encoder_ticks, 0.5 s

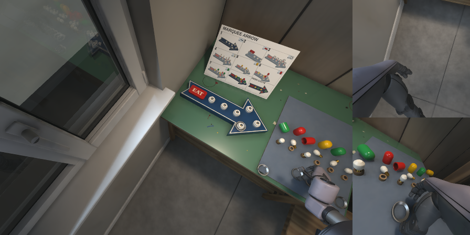R joints -54 44 85 -15 -39 126, 82 -632 862, 0 1 -100, 21 -98 -1, 66, tips 15 6 124, 24 87 125, 5 87 126, -11 40 66, -27 38 59. L joints -34 0 51 6 -32 0, -168 256 660, -79 -9 -61, -61 -3 79, 96, tips 15 12 123, 26 -105 124, 5 -106 125, -16 -106 122, -40 -102 103. Torso joints 646. Base. Camera 214 -15 1733, 35 -10 -93, -27 -96 0
1432,2548,3013,1872,1610,3481,66,15,6,124,24,87,125,5,87,126,-11,40,66,-27,38,59,1656,2049,2625,2117,1687,2044,96,15,12,123,26,-105,124,5,-106,125,-16,-106,122,-40,-102,103,646,0,0,2048

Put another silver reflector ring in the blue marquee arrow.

1440,2540,3000,1868,1615,3474,67,15,6,124,24,88,125,5,88,126,-12,40,65,-27,38,59,1656,2049,2625,2117,1687,2044,96,15,12,123,26,-105,124,5,-106,125,-16,-106,122,-40,-102,103,646,0,0,2048
